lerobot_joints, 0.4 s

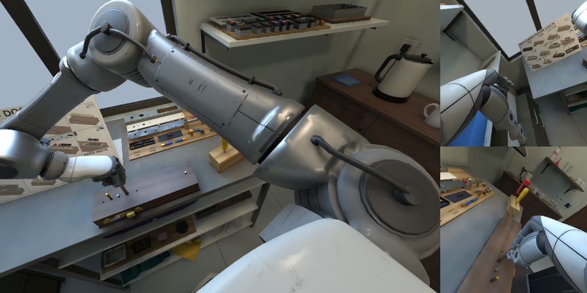R joints 109 13 -114 70 -61 100 -7, 531 12 129, -1 -9 -100, -31 -95 9, 0, tips 17 43 134, 18 60 135, 7 49 68, -11 47 60. L joints -16 86 59 129 95 -95 33, 405 514 386, 0 0 -100, -100 0 0, 104, tips 9 10 133, 25 -112 135, 7 -113 135, -11 -113 131. Torso joints 642. Base. Head -39 46. Camera 117 -47 582, 54 -44 -72, -63 -78 0
{"right_j1.pos": 108.9, "right_j2.pos": 12.6, "right_j3.pos": -113.6, "right_j4.pos": 69.6, "right_j5.pos": -61.3, "right_j6.pos": 100.3, "right_j7.pos": -7.3, "right_grip.pos": 0, "right_thumb_x.pos": 17.2, "right_thumb_y.pos": 42.6, "right_thumb_z.pos": 134.1, "right_index_x.pos": 17.5, "right_index_y.pos": 60.3, "right_index_z.pos": 135.4, "right_middle_x.pos": 7.3, "right_middle_y.pos": 48.5, "right_middle_z.pos": 67.6, "right_ring_x.pos": -10.7, "right_ring_y.pos": 46.7, "right_ring_z.pos": 60.3, "left_j1.pos": -15.9, "left_j2.pos": 86.0, "left_j3.pos": 58.8, "left_j4.pos": 128.8, "left_j5.pos": 94.9, "left_j6.pos": -94.8, "left_j7.pos": 32.6, "left_grip.pos": 100, "left_thumb_x.pos": 8.8, "left_thumb_y.pos": 9.9, "left_thumb_z.pos": 133.1, "left_index_x.pos": 24.9, "left_index_y.pos": -112.5, "left_index_z.pos": 134.8, "left_middle_x.pos": 6.5, "left_middle_y.pos": -112.6, "left_middle_z.pos": 135.3, "left_ring_x.pos": -11.4, "left_ring_y.pos": -113.3, "left_ring_z.pos": 131.3, "t1.pos": 641.6, "forward.pos": 0.0, "left.pos": 0.0, "turn_left.pos": 0.0, "pan.pos": -38.9, "tilt.pos": 45.8}

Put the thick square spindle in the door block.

{"right_j1.pos": 108.6, "right_j2.pos": 12.3, "right_j3.pos": -113.7, "right_j4.pos": 69.4, "right_j5.pos": -61.5, "right_j6.pos": 100.1, "right_j7.pos": -7.2, "right_grip.pos": 0, "right_thumb_x.pos": 20.2, "right_thumb_y.pos": 69.7, "right_thumb_z.pos": 122.1, "right_index_x.pos": 22.9, "right_index_y.pos": 32.4, "right_index_z.pos": 121.5, "right_middle_x.pos": 7.3, "right_middle_y.pos": 48.0, "right_middle_z.pos": 67.9, "right_ring_x.pos": -10.7, "right_ring_y.pos": 46.0, "right_ring_z.pos": 60.7, "left_j1.pos": -15.9, "left_j2.pos": 86.0, "left_j3.pos": 58.8, "left_j4.pos": 128.8, "left_j5.pos": 94.9, "left_j6.pos": -94.8, "left_j7.pos": 32.6, "left_grip.pos": 100, "left_thumb_x.pos": 8.8, "left_thumb_y.pos": 9.9, "left_thumb_z.pos": 133.1, "left_index_x.pos": 24.9, "left_index_y.pos": -112.5, "left_index_z.pos": 134.8, "left_middle_x.pos": 6.5, "left_middle_y.pos": -112.6, "left_middle_z.pos": 135.3, "left_ring_x.pos": -11.4, "left_ring_y.pos": -113.3, "left_ring_z.pos": 131.3, "t1.pos": 641.6, "forward.pos": 0.0, "left.pos": -0.1, "turn_left.pos": 0.0, "pan.pos": -38.8, "tilt.pos": 45.8}
